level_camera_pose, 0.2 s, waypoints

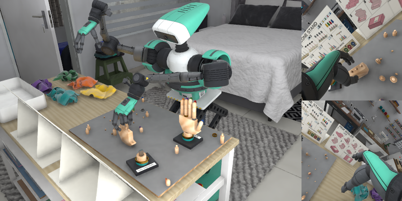R -334 319 1309, -1 100 0, -72 0 -69, 96, tips 15 -12 123, 21 106 124, 4 106 125, -13 107 122, -28 104 102. L -157 606 1004, 0 100 0, 77 0 64, 44, tips 15 -17 124, 24 -76 126, 6 -77 125, -10 -40 66, -21 -39 60. Base. Camera 1512, -3 44 90, 100 6 0
R416580577499600500428500431096t500500500i500500500m500500500r500500500l500500500 L461652501500600500577500564044t500500500i500500500m500500500r500500500l500500500 B500500500

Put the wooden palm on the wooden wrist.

R416580577500600500428500431096 L461656501501600499576500565036t500496500i500506500m500505500l500500499 B501500500
